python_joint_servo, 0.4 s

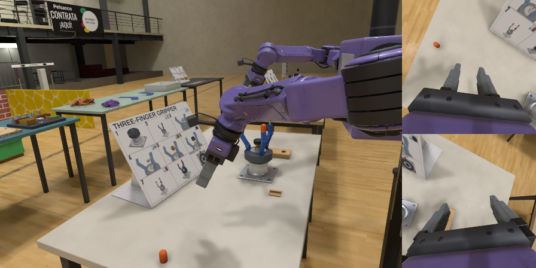R joints 137 85 50 128 44 92 -8, 485 -357 1044, 49 -12 -86, 34 -88 32, 94. L joints 103 76 65 128 39 78 44, 482 290 934, 44 5 -90, 11 -99 0, 40. Torso joints 764. Base. Camera 273 900 1242, 31 -91 -28, -95 -31 -5
right.servo_j([2.385, 1.490, 0.881, 2.242, 0.772, 1.598, -0.145])
right.gripper.move(0.094)
left.servo_j([1.801, 1.329, 1.138, 2.242, 0.672, 1.363, 0.770])
left.gripper.move(0.040)
torso.move(0.764)
base.move(0.000, 0.000, 0.000)

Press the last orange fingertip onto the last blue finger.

right.servo_j([2.384, 1.489, 0.881, 2.241, 0.772, 1.598, -0.144])
left.servo_j([1.743, 1.399, 1.086, 2.012, 0.663, 1.186, 0.819])
left.gripper.move(0.039)
